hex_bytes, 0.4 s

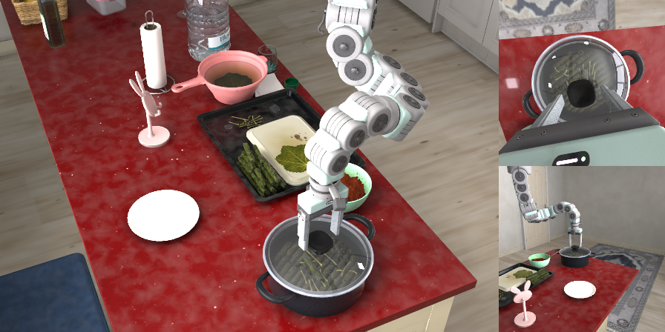R 158 1174 1090, -1 100 -3, -84 -2 -53, 84. Base. Camera 1335, -1 66 75, 100 1 0

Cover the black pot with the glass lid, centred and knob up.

82982748E6E391780924E800800800
